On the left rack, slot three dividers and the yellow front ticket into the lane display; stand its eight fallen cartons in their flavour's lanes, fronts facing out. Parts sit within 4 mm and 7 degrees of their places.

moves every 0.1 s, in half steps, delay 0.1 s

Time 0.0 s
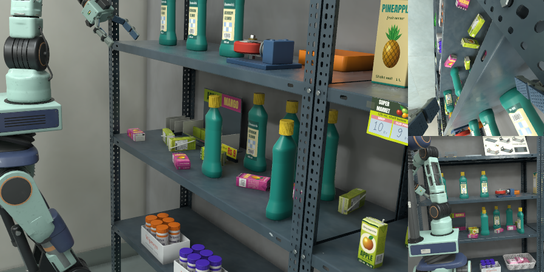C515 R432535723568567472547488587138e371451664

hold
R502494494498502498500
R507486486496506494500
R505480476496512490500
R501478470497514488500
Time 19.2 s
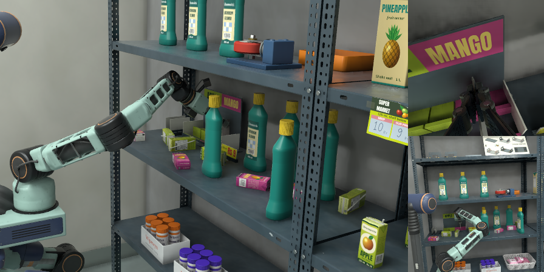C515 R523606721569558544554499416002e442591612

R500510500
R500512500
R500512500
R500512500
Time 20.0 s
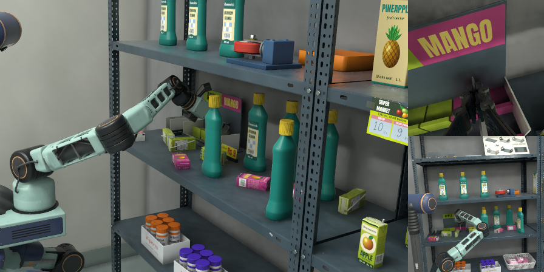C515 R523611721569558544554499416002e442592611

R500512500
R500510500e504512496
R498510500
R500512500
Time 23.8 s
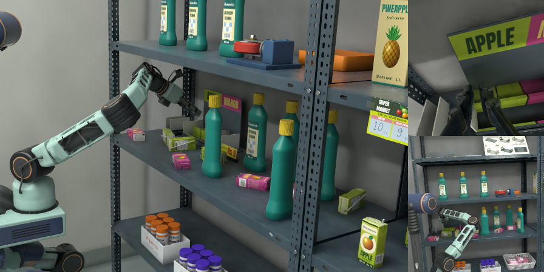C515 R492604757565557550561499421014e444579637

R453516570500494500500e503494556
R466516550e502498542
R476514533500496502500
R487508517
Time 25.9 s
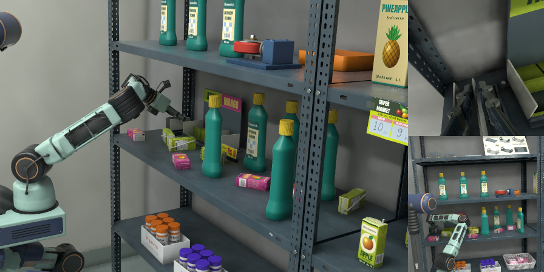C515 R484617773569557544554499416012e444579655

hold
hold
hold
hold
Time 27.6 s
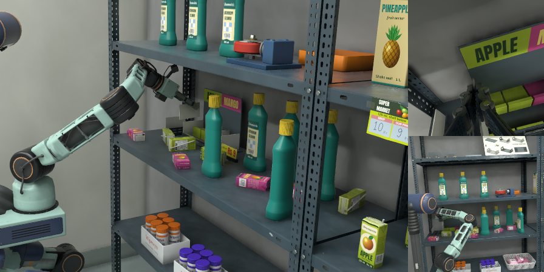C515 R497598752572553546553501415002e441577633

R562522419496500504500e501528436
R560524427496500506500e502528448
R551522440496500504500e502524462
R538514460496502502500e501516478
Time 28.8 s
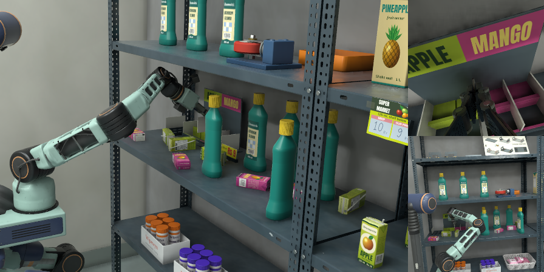C515 R513605733569557544554500416002e442585619

hold
hold
R502500500
R504502502
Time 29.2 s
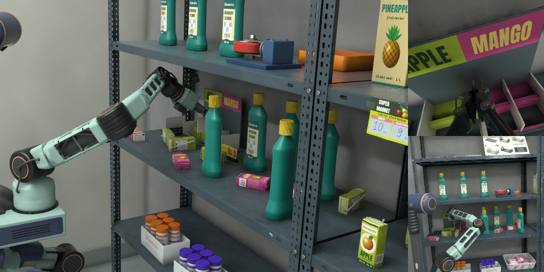C515 R513605733570557543553499415002e442585619

R508502504500498500500
R510502506
R510502506502498498500
R506504506
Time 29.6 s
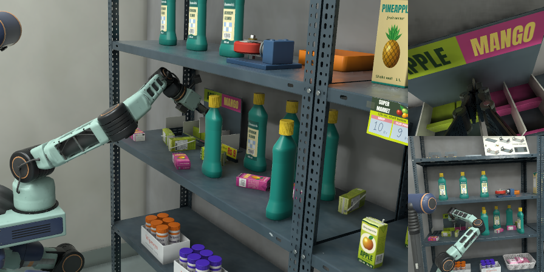C515 R515605734569557545554500416002e443586620

R502508502
R500510502
R500512500
R502512500
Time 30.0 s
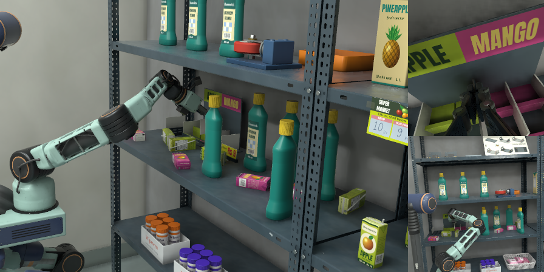C515 R515608734569556545554500416002e443586620

R502512500
R502512500
R500512500
R500512500
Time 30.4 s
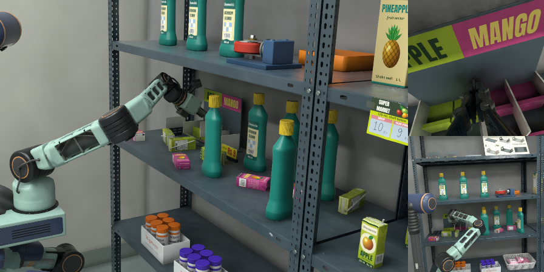C515 R515610734569556545554500416002e443587619

R500512502
R500512502
R502512500e506510500
R502512500
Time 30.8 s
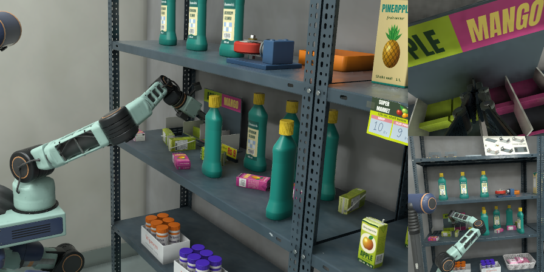C515 R515613734569556545554500416002e444588619

R500512500
R500512500
R502512500
R502512500
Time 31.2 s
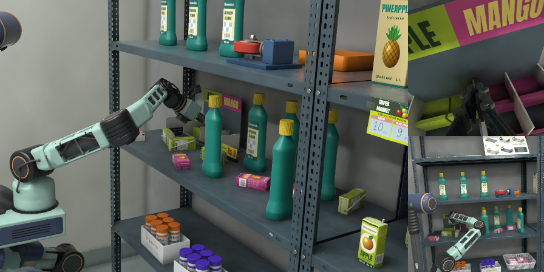C515 R515615734569556545554500416002e444590618

R500512502
R500510502
hold
hold
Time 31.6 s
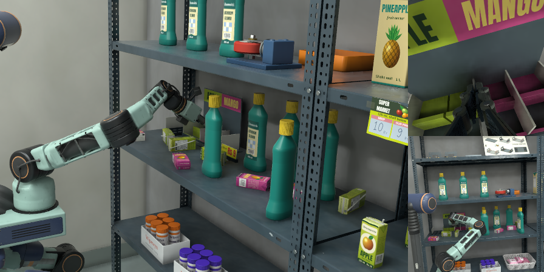C515 R515616735569557545554500416002e444590619

R500500500
hold
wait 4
R502500500500500500510
R502500500500500500508
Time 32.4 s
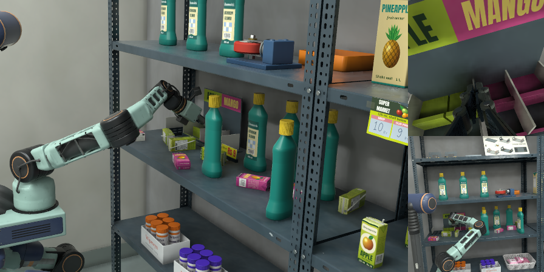C515 R515616734569556545554500416002e444590618

hold
hold
R496494498
R490480496
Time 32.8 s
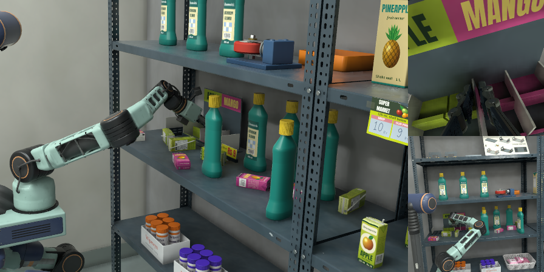C515 R515616734569556545554500416014e444590618

R484466493
R484460493
R482460501
R475466517498498500500
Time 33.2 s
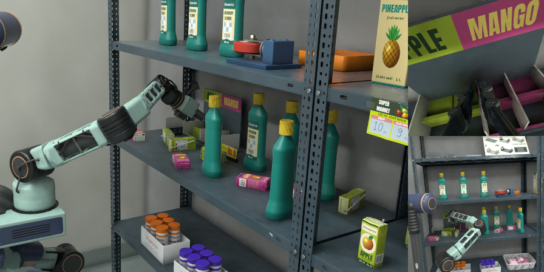C515 R512609733569556545554500416014e441585618

R466474538498496500500e503484530
R455484560498496502500e508484544
R446492574498496504500e507480556
R444498579498494504500e505480562
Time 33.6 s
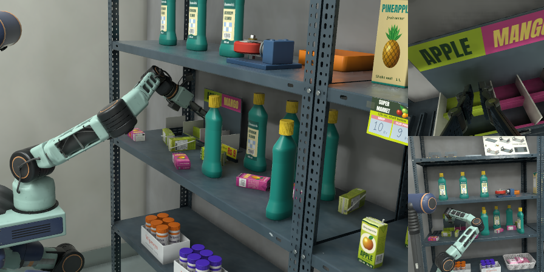C515 R503604743568558546557499418014e442581627

R442502583498494504500e505484566
R440504587500494504500e505486570
R442508585498494504500e503488572
R442508583496494506500e500490576
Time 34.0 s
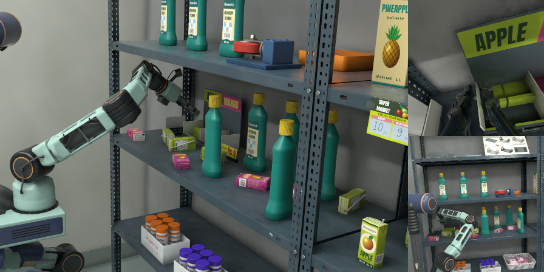C515 R491604761564560548560500420014e443577642

R446510576496494508500e499494574
R455510566494494510500e497498568
R466510548494496508500e497502556
R476508533496496506500
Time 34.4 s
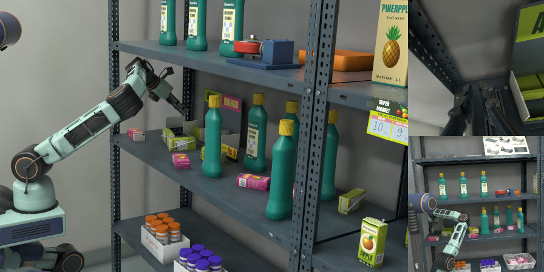C515 R480606776558566547563500422014e442577658

R487508517498498504500
R496504508
hold
hold
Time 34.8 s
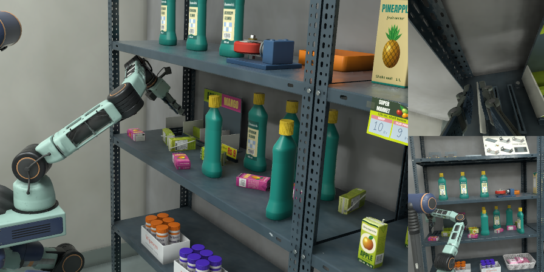C515 R477608780556568547564500423014e442577660

hold
R502506502500506500500
R506514504498512500500
R508518506498514500500
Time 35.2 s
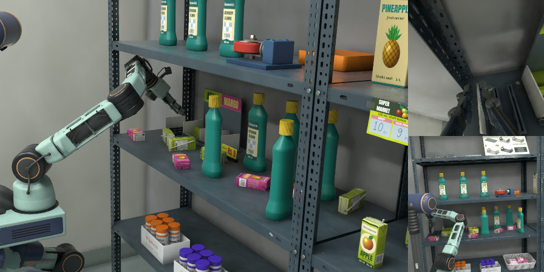C515 R478609780558568545562500421014e442577662

R508518504498516500500
R504522502
R502524502500504500500
R502524500
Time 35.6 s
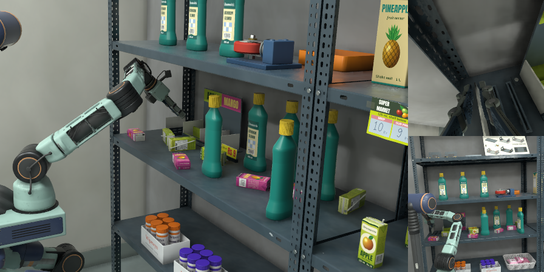C515 R479614781561569539554499416014e441577666

R502522502
R502514500
R500504500
hold
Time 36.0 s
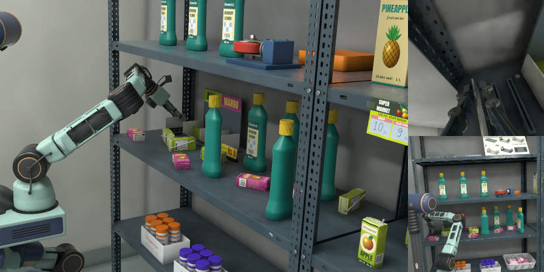C515 R479617781561569539554499416014e442578666

R500498500500500500486
R500500500
hold
hold
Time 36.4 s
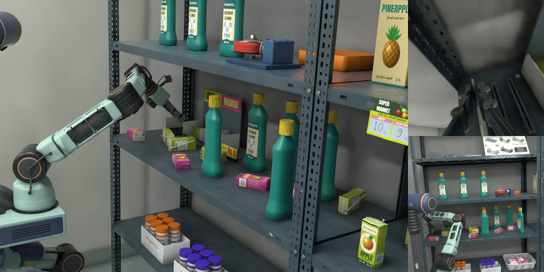C515 R479617781562569539554499416002e441577666

hold
hold
hold
hold
R500488500e502502502
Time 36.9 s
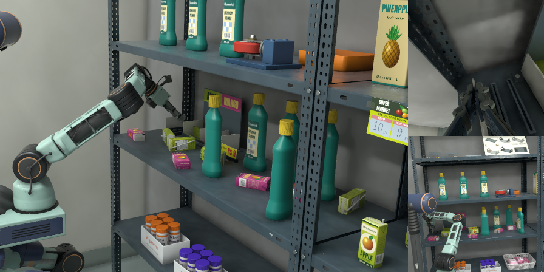C515 R479616781561569539554499416002e441577666

R500476500e498498502
R502468498e494492500
R504464494502500498500e494490494
R517460477506500494500e497488470
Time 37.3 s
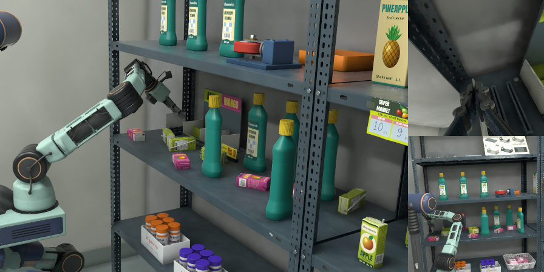C515 R480609780562568540554500416002e441576666

R528458457509498488500e501488442
R535452438513500483500e500486416
R538448424515502481500e495486402
R540452420513502483500e493492404
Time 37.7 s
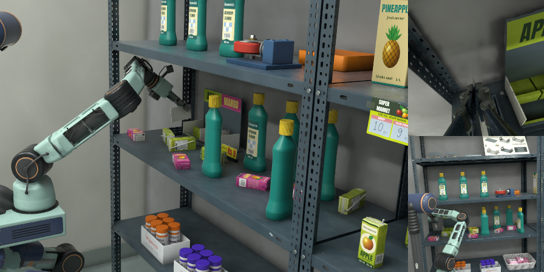C515 R487600768569557545554501416002e440573649

R542464424509502486500e492500416
R543486432e497508432
R543510442496502502500e502514452
R546526450492502508500e507518468
